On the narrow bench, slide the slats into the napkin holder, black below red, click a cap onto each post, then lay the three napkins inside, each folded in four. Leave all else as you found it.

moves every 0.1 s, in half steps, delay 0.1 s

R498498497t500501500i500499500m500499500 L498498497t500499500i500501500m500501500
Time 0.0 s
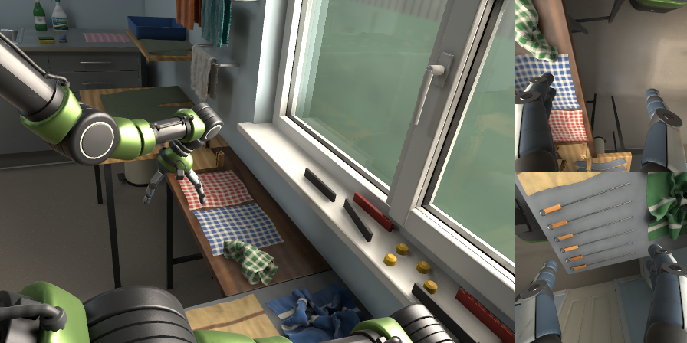C528 R541650328500600500597500525126t500425646i512574647m488574647e485565296 L459650485500600500403500475126t500575645i512426647m488426647e428576420

R504496492499504498500t500509500i500491500m500491500 L498498497499502498500t500491500i500509500m500509500
R511494484497510492500t500512500i500488500m500488500 L496498495499506496500t500488500i500512500m500512500
R524490472493522488500t500511500i500489500m500489500 L496500491500510493500t500489500i500511500m500511500
R536488458490532483500t500510499i500490499m500490499 L492500486497516490500t500489500i500511500m500511500
R543482448487540480500t500511500i500489500m500489500 L490500483496520488500t500489500i500511500m500511500
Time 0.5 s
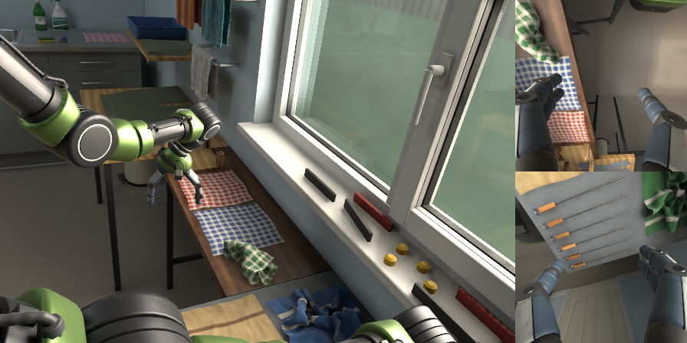C528 R544649326504600497598497518106t500438646i512561647m488561647e484566295 L459650485502600499402502478107t500563646i512439647m488439647e427577419

R544482442488544477500t500511500i500489500m500489500 L488500481498522487500t500489500i500511500m500511500
R543478440488546477500t500512500i500488500m500488500 L488498481498522487500t500489500i500511500m500511500
R541476439488546477500t500511500i500489500m500489500 L488498481498524487500t500489500i500511500m500511500
R537476437487546480500t500511500i500489500m500489500 L487496480498524487500t500489500i500511500m500511500
R535474436489548478500t500511500i500488500m500488500 L487496480499524488500t500489500i500511500m500511500
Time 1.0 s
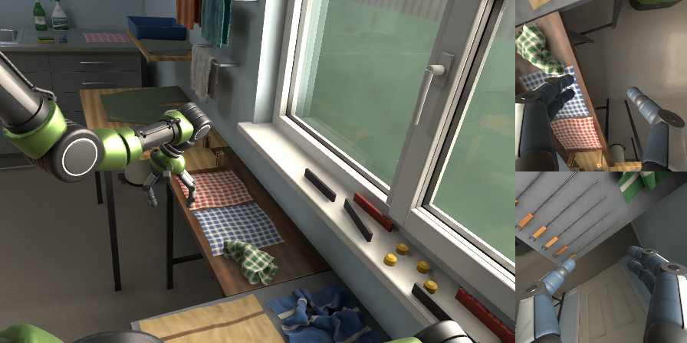C528 R553646315516598486598483490073t500454646i512544647m488544647e483569290 L457651481511599496401510493074t500546646i512455647m488455647e422582414

R529474436490548480500t500512500i500488500m500488500 L483496478499524488500t500489500i500512500m500512500
R525472436490548480500t500504499i500497499m500497499 L483494478499524488500t500488500i500512500m500512500
R522470436491548482500t500515497i500488498m500488498 L480492477500526490500t500488500i500512500m500512500
R519470436491550482500t500503500i500498500m500498500 L481490474498526491500t500487500i500513500m500513500
R516468435492550483500t500513497i500489498m500489498 L480488477501526492500t500487500i500513500m500513500
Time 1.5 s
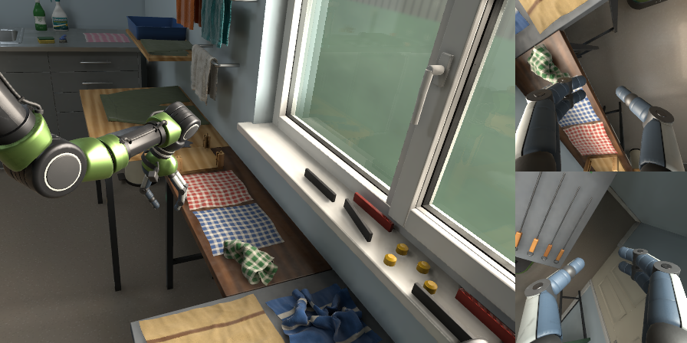C528 R559640302522594473586469461043t500470644i512530646m488530646e480573285 L455650477517598493402518510040t500529646i512472647m488472647e417586407

R513468438494550482500t500497501i500501501m500501501 L479488476500526493500t500495499i500504499m500504499
R509468438495550484500 L478488474501526492500t500484494i500512496m500512496
R504468439495550484500 L478486474501526492500t500496499i500503499m500503499
R501468439496550485500 L475486474502526493500t500488495i500510497m500510497
R497468440496550485500 L475484474502526493500t500504503i500499502m500499502
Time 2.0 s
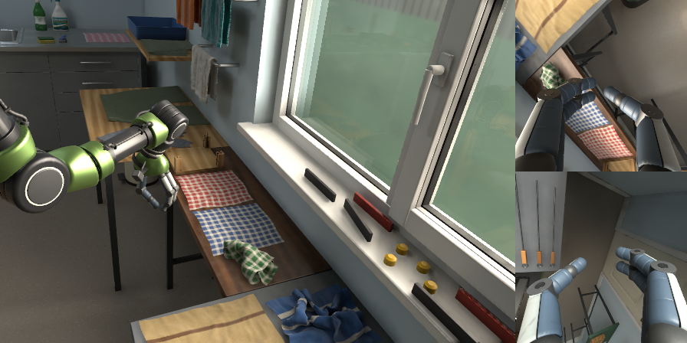C528 R562634290521590462564458436043t500469645i512529647m488529647e478576280 L451648473521597490407523527012t500513643i512485645m488485645e411590400

R497468442498552484500 L474482472502526496500t500497500i500503500m500503500
R492468443499552486500 L473482470502526496500t500505503i500497502m500497502
R489468446500552487500 L471480472502526496500t500504501i500498501m500498501
R487468447502550486500 L471480472504526495500
R486468448502550486500 L471480472505526496500t500503501
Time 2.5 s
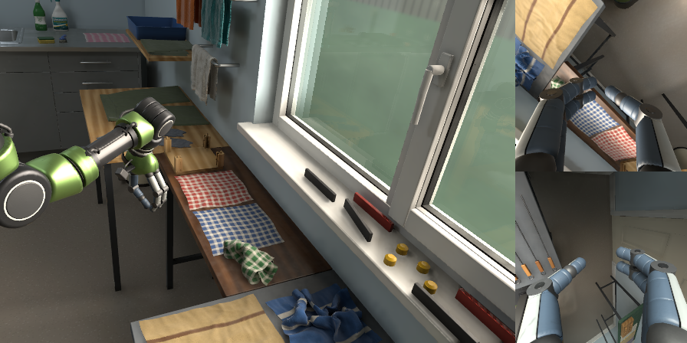C528 R561628279515588455534453419043t500469645i512530647m488530647e474579275 L446645468522597487414526543013t500515645i512485646m488485646e406593393

R483468450502552486500 L470478473505526496500
R481468452503552488500 L468478471504526499500
R478468454506552488500 L468476471504526499500
R478468457506550488500 L467474470506526501500
R476468461508550487500 L467474470506526501500
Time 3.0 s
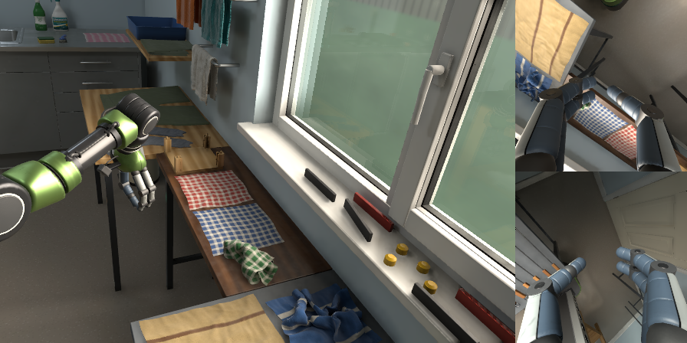C528 R558622270506588453500453412043t500469645i512530647m488530647e471582271 L441640462521597486423525559016t500518646i512485646m488485646e402595385

R474470462509550488500 L466472471506526501500
R474468465509552488500 L466472471506526501500
R472468466510552487500 L464472472507526502500
R470468467512550489500 L464470472507526502500
R470468470512550489500 L463470470507526502500
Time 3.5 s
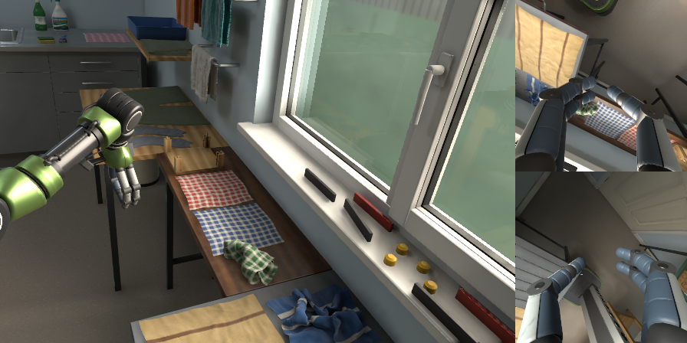C528 R553616263498591458465460415043t500469645i512530647m488530647e466585268 L434635457518598487435522573016t500518646i512485646m488485646e397596377

R471468472513550488500 L463468470508526504500
R472468476513550488500 L463466470508526504500
R470468477516548488500 L463466470509526506500
R470468480516548488500 L463464470509526506500
R470466483519548488500 L461464472509524506500
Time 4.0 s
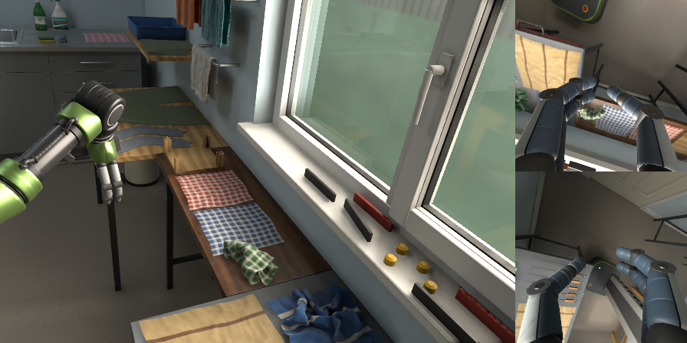C528 R548610258493595469436472428043t500469645i512530647m488530647e462587265 L427629451513599490448516584016t500518646i512485646m488485646e393596369

R471464484519548488500 L461462472508524507500
R469464486520548487500 L460462473509524508500
R470464487520546487500 L461460472509524508500
R472462489522546486500 L461460472510524510500
R473462490520544487500 L462458473512522509500
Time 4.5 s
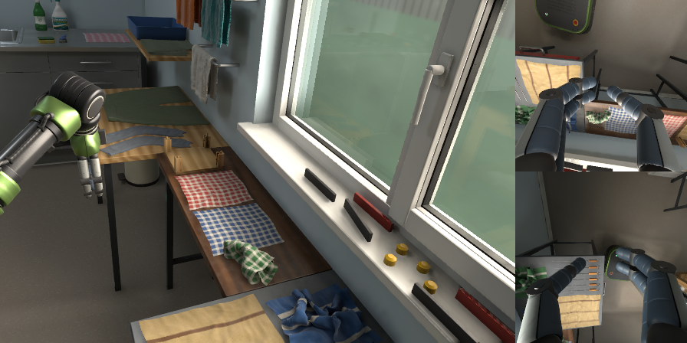C528 R542603256494599484414487450043t500469645i512530647m488530647e457589262 L420621446507600494462508592016t500518646i512485646m488485646e389595360

R475464494520540487500 L465460476509520508500
R479468496519534488500 L469466478508516507500
R482474496516528491500 L475472484506514505500
R487480500511518494500 L482482489505510504500
R492488499 L489490496502506503500
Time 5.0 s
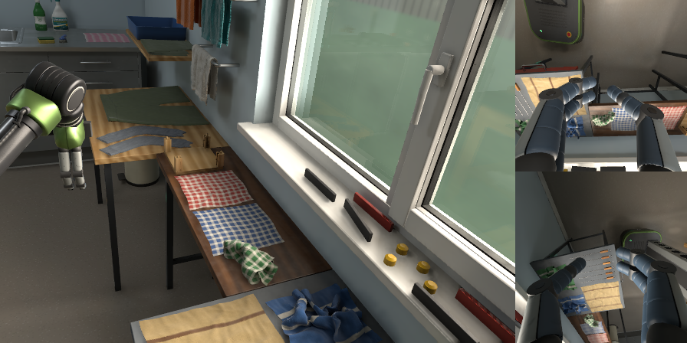C528 R538597255499600498404499472043t500469645i512530647m488530647e452591261 L414615441501600499474501596016t500518646i512485646m488485646e386593353

hold
R497498500500502500500 L497498500
hold
hold
hold
hold
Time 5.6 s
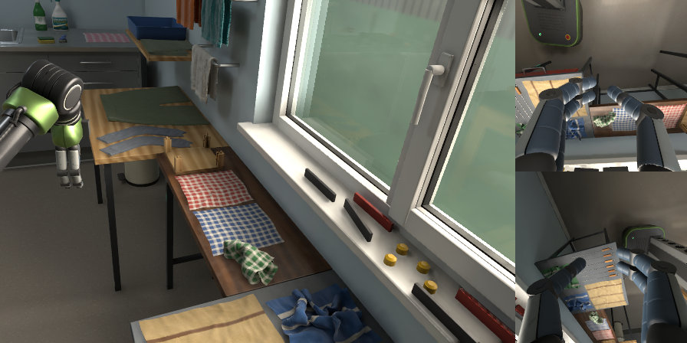C528 R538596255500600500403500475043t500469645i512530647m488530647e452591261 L413614441500600500476500597016t500518646i512485646m488485646e386593352

hold
R494498499 L494500499
hold
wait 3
B500502500
B501507501
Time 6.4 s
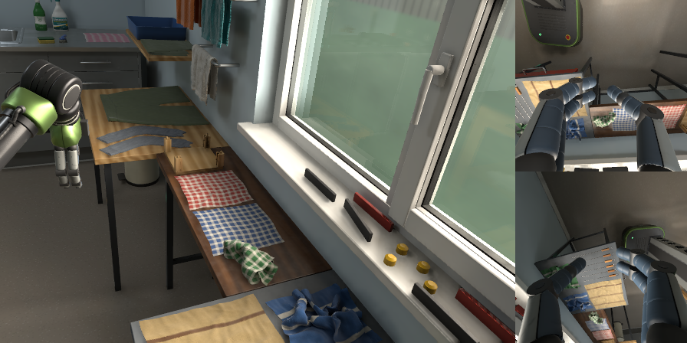C528 R537596254500600500403500475043t500469645i512530647m488530647e451591261 L413614441500600500475500597016t500518646i512485646m488485646e386593352

B502514503
B503522504
B504529505
B505536506
B506542507
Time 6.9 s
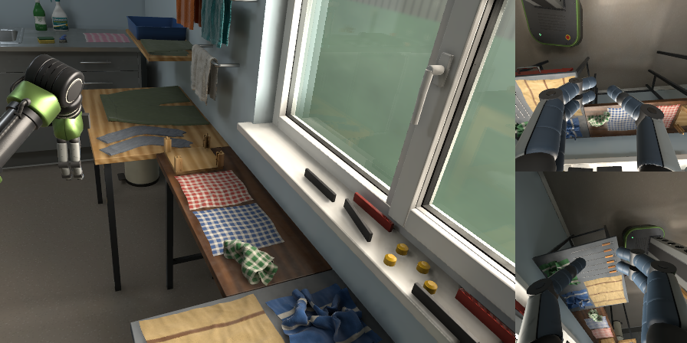C528 R537596266500600500403500474043t500469645i512530647m488530647e451591270 L410613451500600500474500597016t500518646i512485646m488485646e384593360

B506548508
B507553509
B507558510
B508562511
B508566511
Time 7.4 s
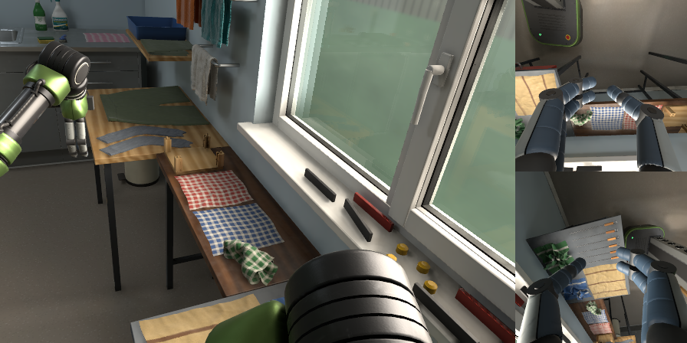C528 R535596297500600500404500471043t500469645i512530647m488530647e449591297 L402613478500600500471500596016t500518646i512485646m488485646e380593385

B509569512
B509571512
B509572512
B509572512
B509572513
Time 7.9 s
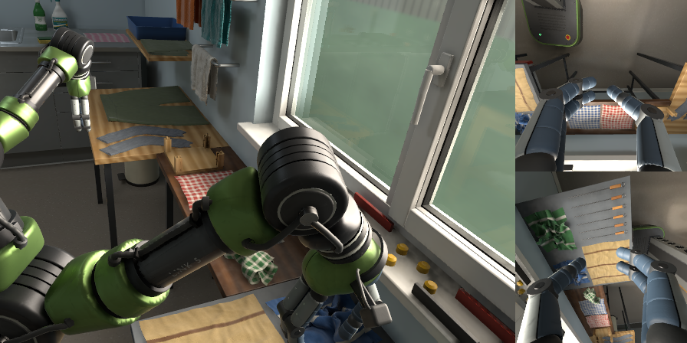C528 R531596341500600500406500467043t500469645i512530647m488530647e445591335 L390614516500600500467500594016t500518646i512485646m488485646e372593420

B509571513
B509569512
B509567511
B508564511
B508560510
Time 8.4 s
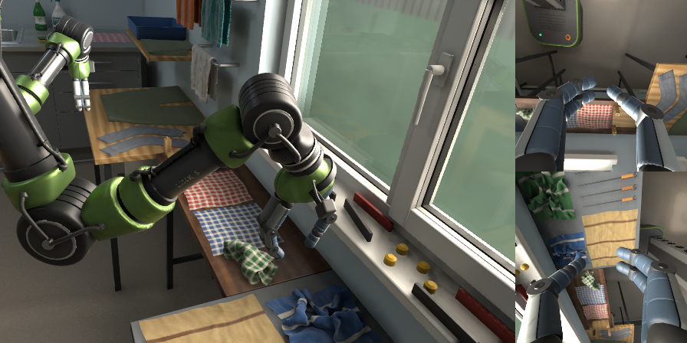C528 R524596383500600500407500463043t500469645i512530647m488530647e439591374 L376614552500600500463500593016t500518646i512485646m488485646e362593456

B507555509
B507550509
B506544508
B505538507
B504531505
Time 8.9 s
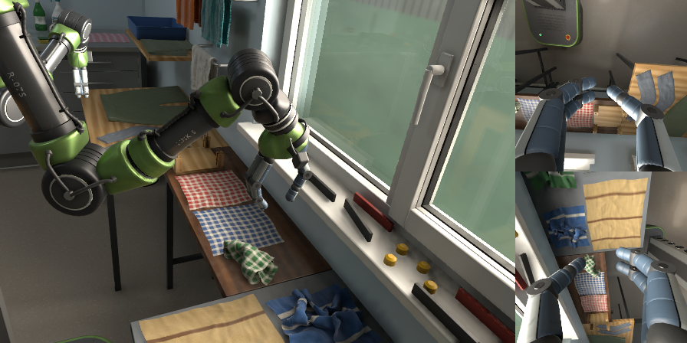C528 R519596414500600500408500460043t500469645i512530647m488530647e433591404 L365614578500600500460500592016t500518646i512485646m488485646e354593483

B503525504
B502517503
B501510502
hold
hold
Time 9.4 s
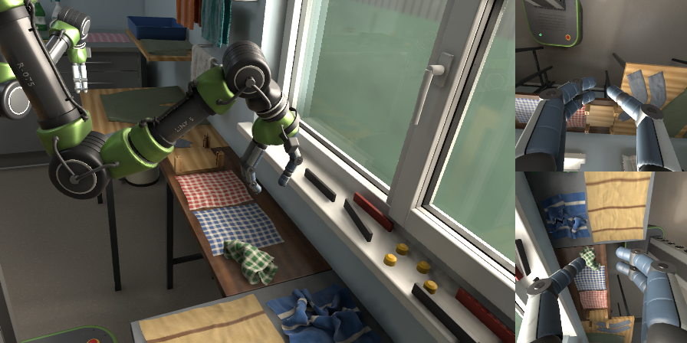C528 R516596426500600500409500459043t500469645i512530647m488530647e431591416 L361614587500600500459500591016t500518646i512485646m488485646e350593494

hold
hold
hold
hold
hold
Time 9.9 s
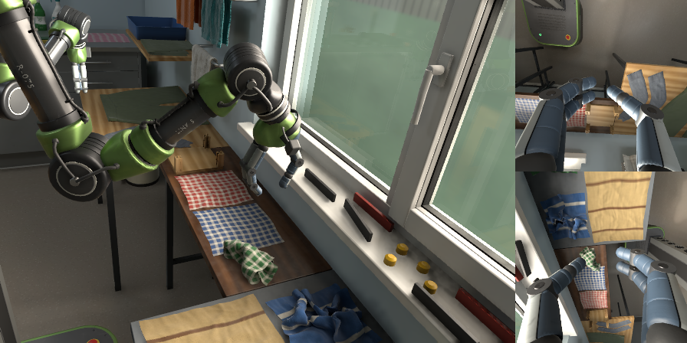C528 R517596424500600500409500459043t500469645i512530647m488530647e431591416 L361614586500600500459500591016t500518646i512485646m488485646e350593494

hold
hold
hold
B501501500
B506505500
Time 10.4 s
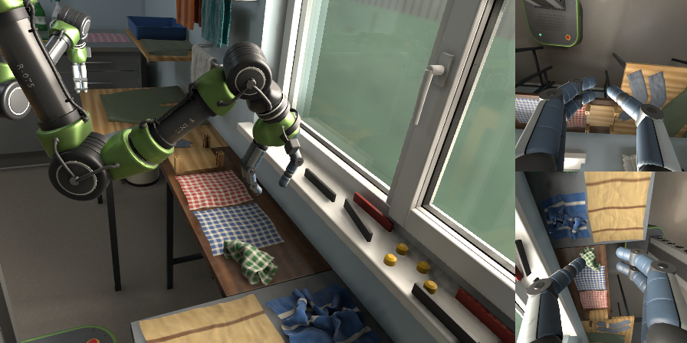C528 R516596425500600500409500459043t500469645i512530647m488530647e431591416 L361614587500600500459500591016t500518646i512485646m488485646e350593494

B513511500
B521518501
B529524501
B536530501
B542536501
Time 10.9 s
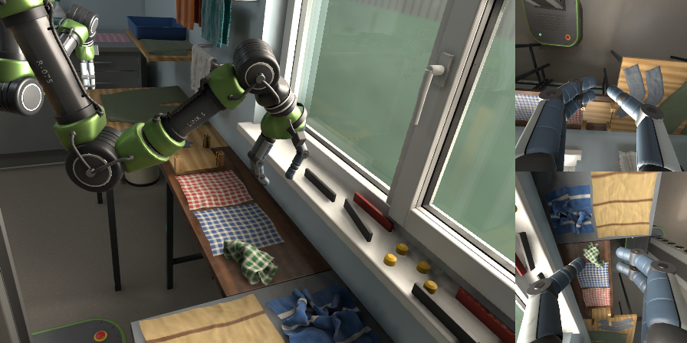C528 R521596436500600500409500459044t500469645i512530647m488530647e435591426 L366613597500600500459500591016t500518646i512485646m488485646e355593504

B546540502
B550543502
B552545501
B554546501
B554546501
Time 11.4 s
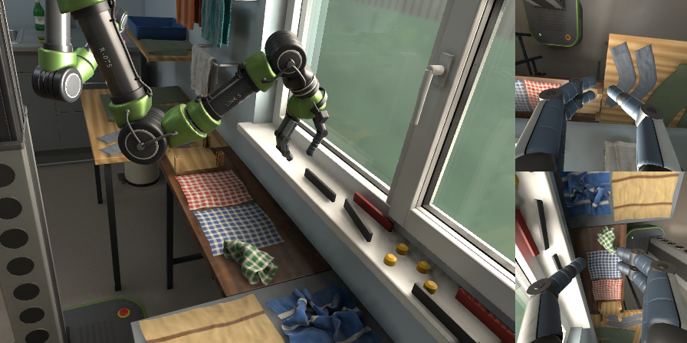C528 R536596467500600500409500458044t500469645i512530647m488530647e449591455 L380614628500600500458500591016t500518646i512485646m488485646e368593532

B553545502
B551544502
B548541502
B544538501
B538533501
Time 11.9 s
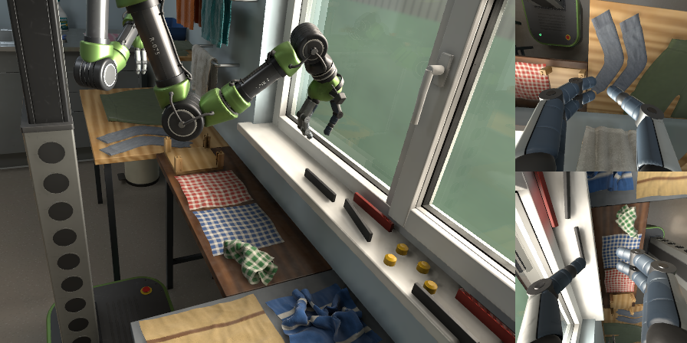C528 R551596501500600500409500458044t500469645i512530647m488530647e464591488 L394614661500600500458500591016t500518646i512485646m488485646e382593565

B532527501
B525521501
B518515500
B509508500
hold
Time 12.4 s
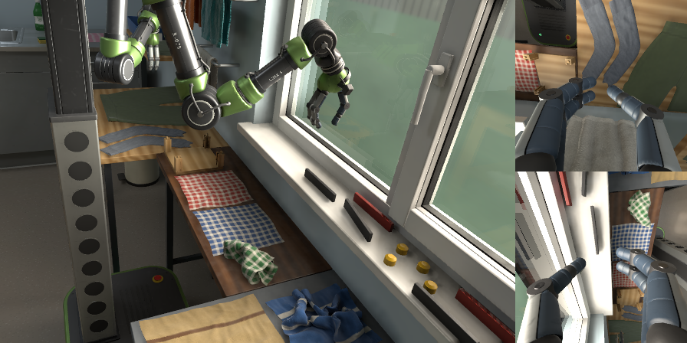C528 R558596518500600499409500457044t500469645i512530647m488530647e472591506 L401614677500600500458500591016t500518646i512485646m488485646e391593583

hold
hold
hold
hold
hold
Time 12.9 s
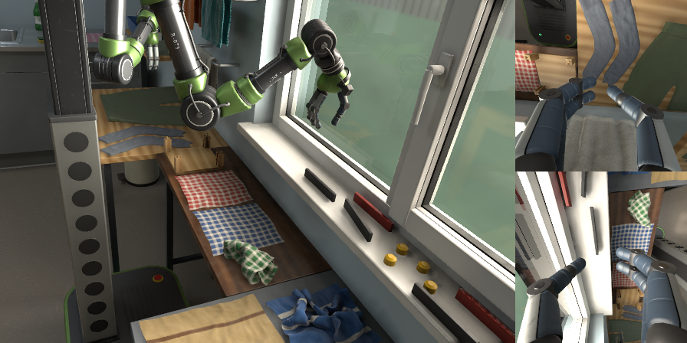C528 R558596516500600500410500457044t500469645i512530647m488530647e473591507 L400613676500600500458500591016t500518646i512485646m488485646e391593584

hold
hold
hold
hold
hold
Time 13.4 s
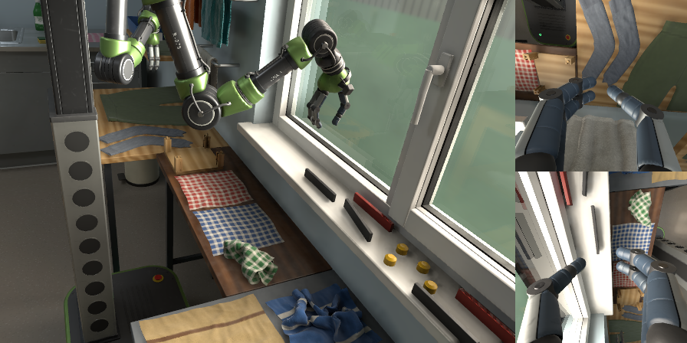C528 R558596517500600500410500457044t500469645i512530647m488530647e473591507 L401614677500600500458500591016t500518646i512485646m488485646e391593584

hold
hold
hold
R497506500e500508500 L497508500e500508500
R496520498e500522500 L496522498e500522500
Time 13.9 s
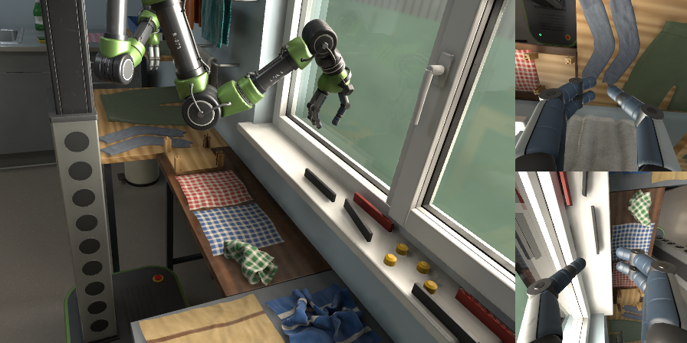C528 R559596517500600500410500457044t500469645i512530647m488530647e473591507 L401614677500600500458500591016t500518646i512485646m488485646e391593584

R496540498e500540500 L496540498e500540500
R497556500e497552500 L497556500e499552498
R497566500e494558499 L498568501e499556496
R498564501e496558501 L500566500e498556497
R497562500e497558500 L499564498e498556497
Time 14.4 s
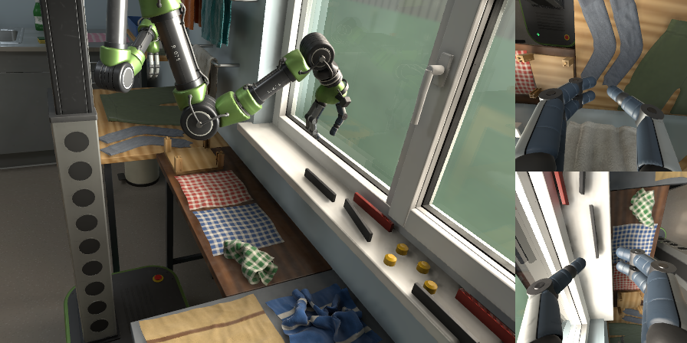C528 R558606517500600500410500457044t500469645i512530647m488530647e472598507 L400623677500600500458500591016t500518646i512485646m488485646e391600584

R499556498e500558500 L497556500e500558500
R499556498e500558500 L497556500e501558502
R499554498e502556499 L497554500e501558502
R497554500e500556500 L497556500e500558500
R497550500e503556500 L497552500e500558503
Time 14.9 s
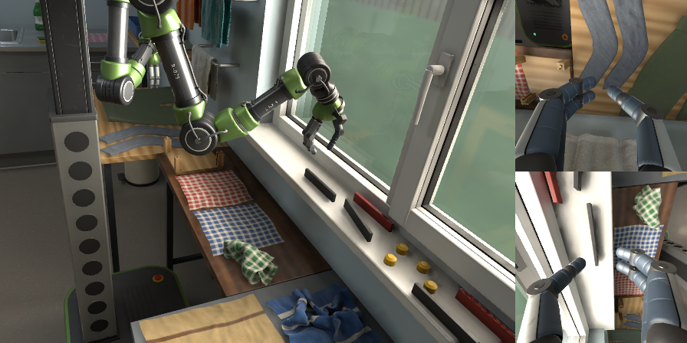C528 R558617517500600500410500457044t500469645i512530647m488530647e472610507 L400635677500600500458500591016t500518646i512485646m488485646e391611583

R497540500e508552501 L497542500e500558507
hold
hold
hold
R497502500
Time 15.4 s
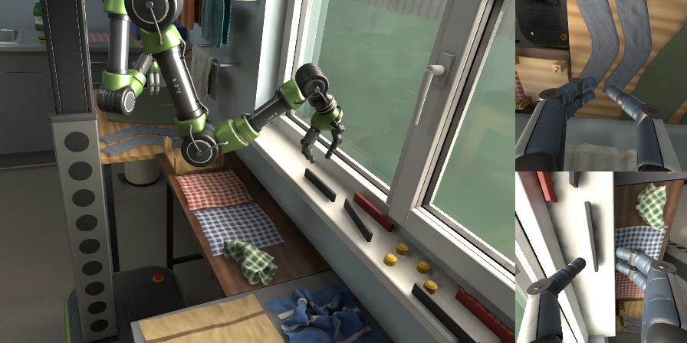C528 R558623517500600500410500457044t500469645i512530647m488530647e473618507 L400641677500600500458500591016t500518646i512485646m488485646e391620584

hold
hold
hold
R507524502
R517550502
R524570505500502500500
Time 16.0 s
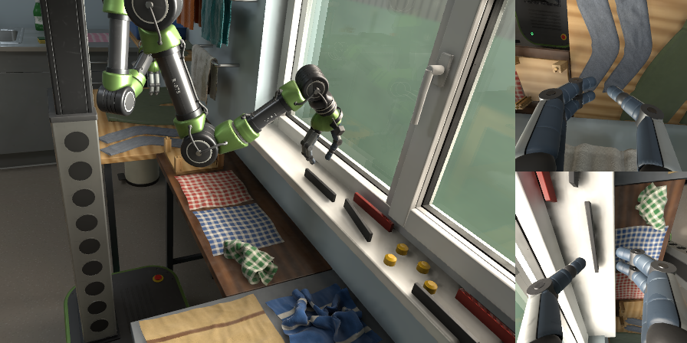C528 R559625517500600500410500457044t500469645i512530647m488530647e473618507 L400641677500600500458500591016t500518646i512485646m488485646e391620584

R525574504
R518554504
R511532502
hold
hold
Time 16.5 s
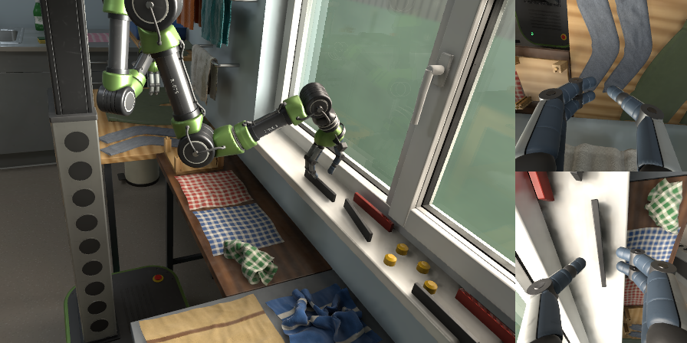C528 R563636518500600500409500458044t500469645i512530647m488530647e470619507 L400641677500600500458500591016t500518646i512485646m488485646e391620584

hold
R497498500
Rt500504500i500496500m500496500
R497504500t500510500i500495500m500495500
R497512500t500505500i500495500m500495500
R497524500t500505500i500495500m500495500
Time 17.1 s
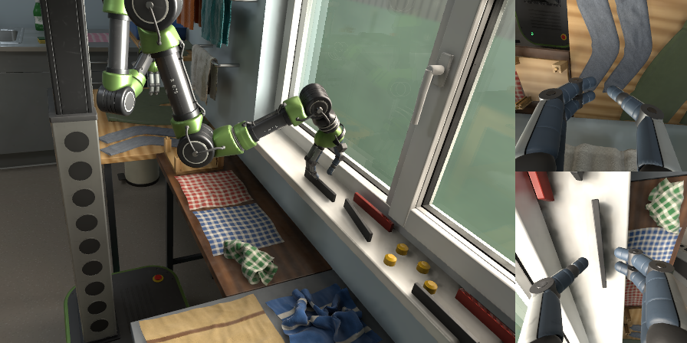C528 R563637518500600500409500458034t500475645i512526647m488526647e470619507 L400641677500600500458500591016t500518646i512485646m488485646e391620584

R497532500t500503500i500495500m500495500
R497536500t500503499i500498499m500498499
R497534500t500511497i500492498m500492498
R497528500t500503499i500497499m500497499
R497522500t500507498i500493499m500493499
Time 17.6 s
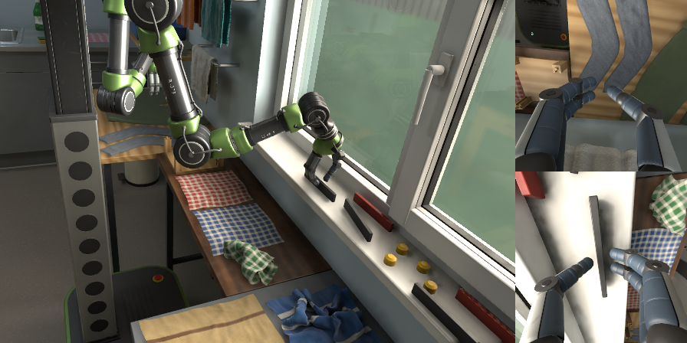C528 R563643518500600500409500458019t500483644i512519646m488519646e468620507 L400641677500600500458500591016t500518646i512485646m488485646e391620584

Rt500495502i500502501m500502501
hold
hold
hold
hold
Rt500505500i500496500m500496500
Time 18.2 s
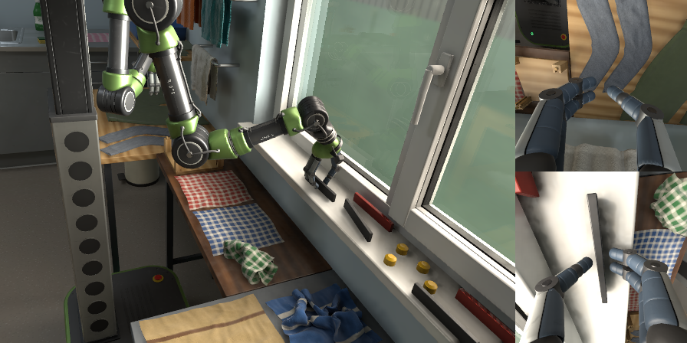C528 R563645518500600500409500458024t500479645i512520646m488520646e466620507 L400641677500600500458500591016t500518646i512485646m488485646e391620584

hold
Rt500505500i500496500m500496500
Rt500505500i500496500m500496500
Rt500505500i500496500m500496500
Rt500505500i500496500m500496500
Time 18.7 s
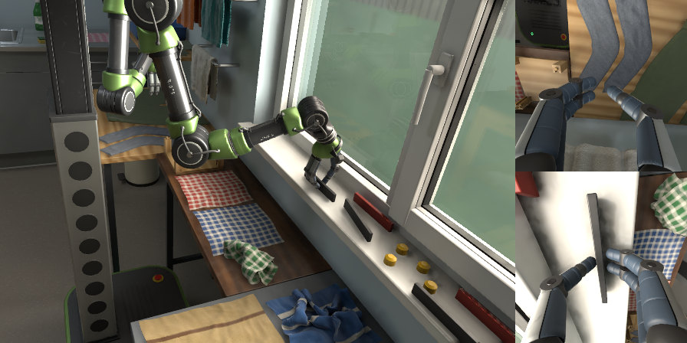C528 R563645518500600500409500458012t500485645i512515646m488515646e466620507 L400641677500600500458500591016t500518646i512485646m488485646e391620584

Rt500505500i500496500m500496500
Rt500500499i500495500m500495500
Rt500506497i500496498m500496498
Rt500518491i500487494m500487494
Rt500529483i500480489m500480489
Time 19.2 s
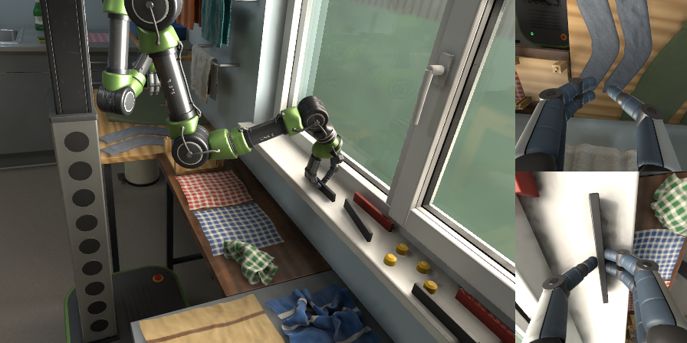C528 R563645518500600500409500458006t500488645i512511646m488511646e466620507 L400641677500600500458500591016t500518646i512485646m488485646e391620584

Rt500530481i500478488m500478488
Rt500528482i500477488m500477488
hold
Rt500527483
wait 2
R497476500
R490456503502498499500
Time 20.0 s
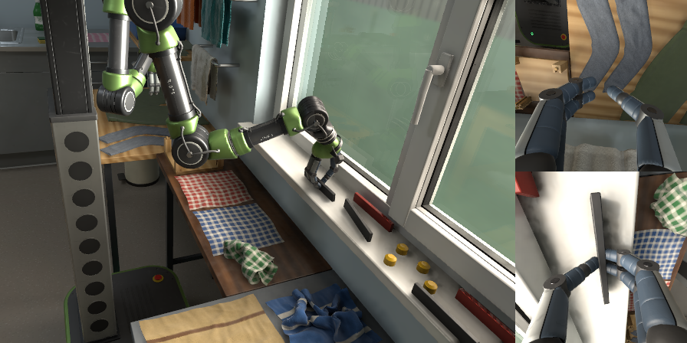C528 R563645518500600500409500458003t500491644i512511646m488511646e466620507 L400641677500600500458500591016t500518646i512485646m488485646e391620584

R461444514502488499500
R426448528500476500500
R393464541500466500500
R373480548500462500500 L497500500
R366492551501458502500
